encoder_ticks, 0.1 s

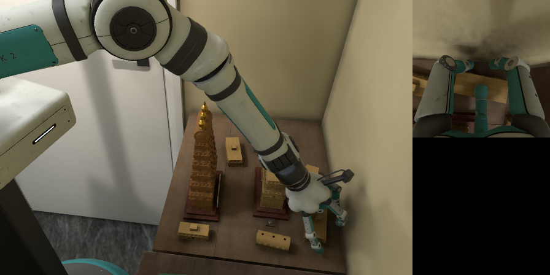R joints -36 71 75 92 -10 67, 680 406 39, 53 18 -83, -44 -77 -46, 78, tips 0 -37 147, 35 -11 147, 50 68 146, 12 -17 93, -80 -26 146. Torso joints 781. Base. Camera 623 -163 753, -31 67 -67, 91 42 0
1634,2859,2904,3094,1939,2805,78,0,-37,147,35,-11,147,50,68,146,12,-17,93,-80,-26,146,781,0,0,2048

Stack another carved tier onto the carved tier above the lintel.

1633,2859,2903,3092,1938,2807,71,0,-37,147,35,-11,147,42,58,148,12,-17,93,-68,-22,148,781,0,0,2048
